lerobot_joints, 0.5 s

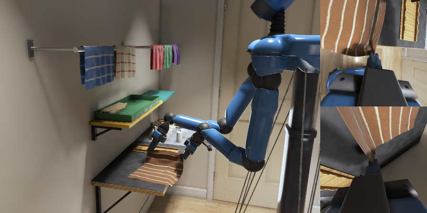R joints -8 20 82 9 -72 -152, 657 -103 842, 47 22 -86, 26 89 37, 2. L joints -40 -2 110 -5 -75 36, 442 -67 841, 47 -29 -84, -14 -96 25, 2. Torso joints 667. Base. Camera 213 1439 1468, 24 -95 -22, -97 -25 2
{"right_j1.pos": -7.7, "right_j2.pos": 19.9, "right_j3.pos": 82.3, "right_j4.pos": 9.1, "right_j5.pos": -72.3, "right_j6.pos": -152.3, "right_grip.pos": 2, "left_j1.pos": -40.2, "left_j2.pos": -2.0, "left_j3.pos": 109.7, "left_j4.pos": -4.9, "left_j5.pos": -74.9, "left_j6.pos": 35.6, "left_grip.pos": 2, "t1.pos": 666.7, "forward.pos": 0.0, "left.pos": 0.0, "turn_left.pos": 0.0}

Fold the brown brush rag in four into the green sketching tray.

{"right_j1.pos": -11.2, "right_j2.pos": 20.9, "right_j3.pos": 81.4, "right_j4.pos": 7.3, "right_j5.pos": -70.3, "right_j6.pos": -150.3, "right_grip.pos": 0, "left_j1.pos": -36.0, "left_j2.pos": -3.5, "left_j3.pos": 112.8, "left_j4.pos": -3.2, "left_j5.pos": -77.2, "left_j6.pos": 31.0, "left_grip.pos": 0, "t1.pos": 666.7, "forward.pos": 0.0, "left.pos": 0.0, "turn_left.pos": 0.0}
